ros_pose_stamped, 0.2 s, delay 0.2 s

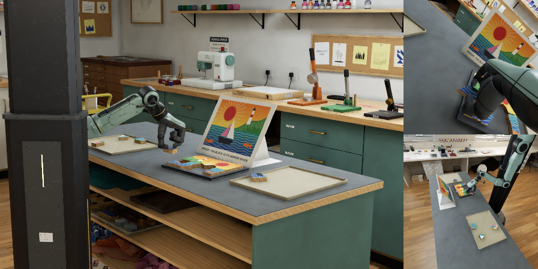R 316 -363 69, 1 0 -100, 71 -70 1, 14, tips 23 33 129, 23 79 131, 8 54 76, -14 51 67. Base. Camera -2019 -658 599, 98 7 -20, 7 -100 0
pose: {position: {x: 0.3155, y: -0.3633, z: 0.0686}, orientation: {x: 0.922, y: 0.387, z: 0.006, w: 0.001}}
gripper: {position: 0.0145}
thumb: {thumb_x: 0.0228, thumb_y: 0.0329, thumb_z: 0.1288}
index: {index_x: 0.0231, index_y: 0.0787, index_z: 0.1308}
middle: {middle_x: 0.0078, middle_y: 0.0542, middle_z: 0.0758}
ring: {ring_x: -0.0135, ring_y: 0.0514, ring_z: 0.0674}
base: {forward: 0.0000, left: 0.0000, turn_left: 0.000}

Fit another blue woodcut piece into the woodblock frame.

pose: {position: {x: 0.2315, y: -0.4317, z: 0.0611}, orientation: {x: 0.912, y: 0.411, z: 0.002, w: -0.002}}
gripper: {position: 0.0000}
thumb: {thumb_x: 0.0232, thumb_y: 0.0405, thumb_z: 0.1256}
index: {index_x: 0.0247, index_y: 0.0706, index_z: 0.1274}
middle: {middle_x: 0.0078, middle_y: 0.0534, middle_z: 0.0765}
ring: {ring_x: -0.0135, ring_y: 0.0510, ring_z: 0.0676}
